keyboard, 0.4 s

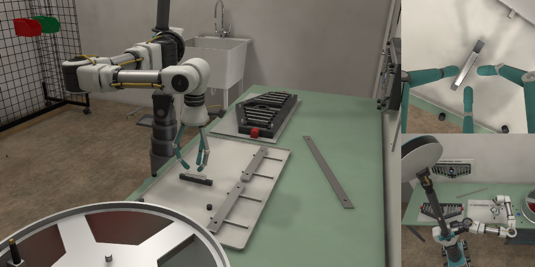R -19 544 973, 0 100 0, -41 0 -91, 32, tips 0 -22 200, 19 11 199, -19 11 200. Base. Camera 611, 0 41 91, 100 0 0

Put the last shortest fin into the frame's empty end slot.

> r1 w1 x1
